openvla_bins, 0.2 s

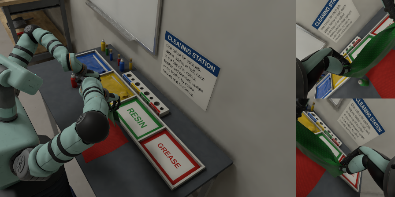R -163 47 1095, -7 72 69, 81 -36 46, 2, tips 13 30 105, 18 44 106, 4 46 105. L -268 -58 1197, -6 73 68, -81 36 -46, 0, tips 11 -34 104, 18 -44 106, 3 -48 105. Base. Camera 1066, 7 -73 -68

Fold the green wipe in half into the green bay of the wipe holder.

127 127 128 128 128 128 0 128 128 128 128 128 128 128 128 128 127 127 129 128 128 128 0 128 128 128 128 128 128 128 128 128 128 128 128
